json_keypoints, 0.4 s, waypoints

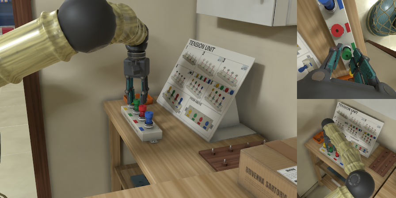R 605 267 50, 1 1 -100, -97 24 0, 34. Camera 700 -866 443, -5 94 -33, 100 5 0
{"arm": {"points": [604.1, 265.5, 170.3, 631.1, 260.0, 50.4, 578.7, 273.1, 50.2]}}

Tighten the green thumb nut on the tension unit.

{"arm": {"points": [603.0, 265.7, 169.0, 626.4, 281.9, 49.3, 582.0, 251.2, 48.7]}}
